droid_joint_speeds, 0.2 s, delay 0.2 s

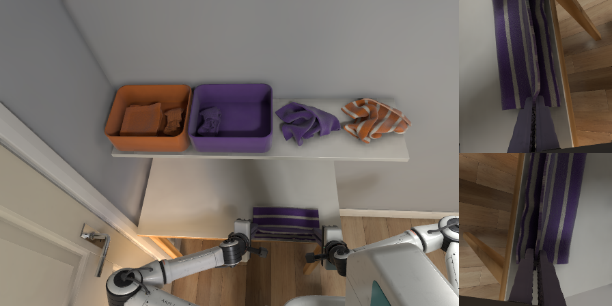R joints 73 19 -103 125 -149 87 19, 402 4 786, 56 15 -82, 83 -1 56, 7. L joints 87 76 -119 137 -149 45 -10, 413 229 785, 54 -24 -80, -83 1 -56, 3. Torso joints 299. Base. Camera 61 202 1923, 51 11 -86, 6 -99 -8

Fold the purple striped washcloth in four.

[0.00, 0.00, 0.00, 0.00, 0.00, 0.00, 0.00, 0.89, 0.01, -0.01, 0.01, -0.01, 0.02, 0.00, -0.01, 0.89, 0.000, 0.000, 0.000, 0.00]
